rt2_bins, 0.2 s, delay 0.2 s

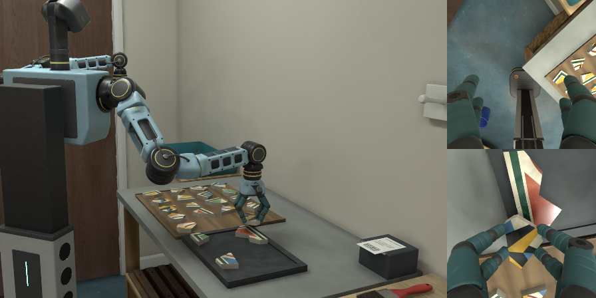R 190 -628 64, 1 0 -100, -54 84 -1, 40, tips 19 -28 131, 19 28 131, -19 25 131, -19 -25 131. L 510 54 328, 0 0 -100, 0 -100 0, 112, tips 19 66 131, 19 -66 131, -19 -66 131, -19 66 131. Base. Camera -1296 -1050 636, 92 32 -22, 34 -94 2

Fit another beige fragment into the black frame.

0 85 129 127 129 128 103 199 128 128 128 128 128 128 128 128 128 128 128 128 128 128 128 128 128 128 0 128 128 128 128 128 128 128 128 128 128 128 128 128 128 128
